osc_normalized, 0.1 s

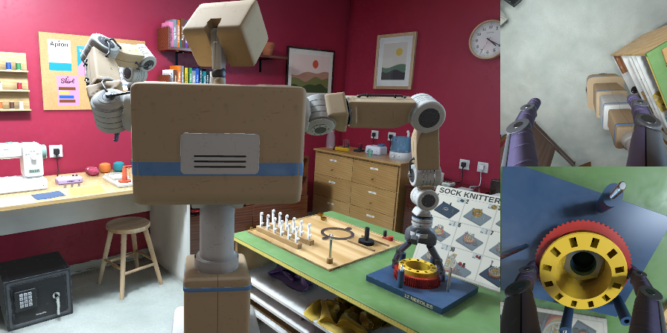R 24 -629 830, -1 -1 -100, 70 71 -1, 126, tips 0 -74 146, 0 71 147. L 453 279 1185, 0 0 -100, 0 -100 0, 126, tips 0 75 146, 0 -74 147. Base. Camera -1109 48 1380, 97 -12 -19, -12 -99 2

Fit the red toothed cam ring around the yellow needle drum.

[0.000, 0.000, 0.000, 0.000, 0.000, 0.000, -0.59, 0.000, -0.127, -0.028, 0.000, 0.187, -0.013, 0.000, 0.000, 0.000, 0.000, 0.000, 0.000, -1.00, 0.000, 0.000, 0.000, 0.000, 0.000, 0.000, 0.000, 0.000, 0.000]
